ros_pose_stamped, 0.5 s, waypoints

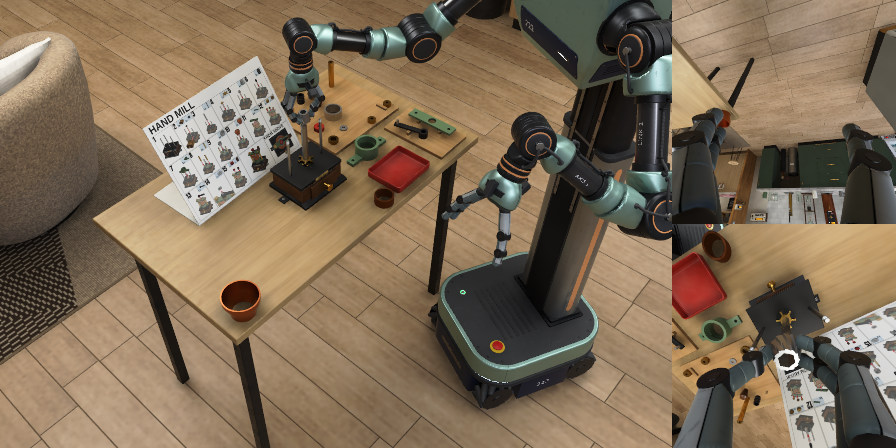R 618 -293 247, 0 -2 -100, 100 9 -1, 23, tips 0 -19 145, 12 20 146, -12 21 146. L 469 333 351, 44 8 -89, -18 98 0, 126, tips 0 75 145, 12 -74 147, -12 -74 147. Base. Camera 1034 1118 1382, -23 -65 -73, -94 35 -2
right_pose: {position: {x: 0.6181, y: -0.2931, z: 0.2468}, orientation: {x: 0.673, y: 0.739, z: -0.008, w: 0.004}}
right_gripper: {position: 0.0228}
right_thumb: {thumb_x: 0.0000, thumb_y: -0.0193, thumb_z: 0.1451}
right_index: {index_x: 0.0115, index_y: 0.0203, index_z: 0.1464}
right_middle: {middle_x: -0.0115, middle_y: 0.0209, middle_z: 0.1462}
left_pose: {position: {x: 0.4688, y: 0.3329, z: 0.3509}, orientation: {x: -0.086, y: 0.969, z: 0.022, w: 0.230}}
left_gripper: {position: 0.1261}
left_thumb: {thumb_x: 0.0000, thumb_y: 0.0751, thumb_z: 0.1454}
left_index: {index_x: 0.0115, index_y: -0.0741, index_z: 0.1465}
left_middle: {middle_x: -0.0115, middle_y: -0.0741, middle_z: 0.1465}
base: {forward: 0.0000, left: 0.0000, turn_left: 0.000}

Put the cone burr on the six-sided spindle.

right_pose: {position: {x: 0.6186, y: -0.2939, z: 0.2260}, orientation: {x: 0.686, y: 0.727, z: -0.017, w: 0.001}}
right_gripper: {position: 0.0084}
right_thumb: {thumb_x: 0.0000, thumb_y: 0.0009, thumb_z: 0.1363}
right_index: {index_x: 0.0115, index_y: 0.0034, index_z: 0.1405}
right_middle: {middle_x: -0.0115, middle_y: 0.0055, middle_z: 0.1413}
left_pose: {position: {x: 0.4689, y: 0.3328, z: 0.3509}, orientation: {x: -0.086, y: 0.969, z: 0.023, w: 0.231}}
base: {forward: 0.0001, left: 0.0001, turn_left: 0.000}
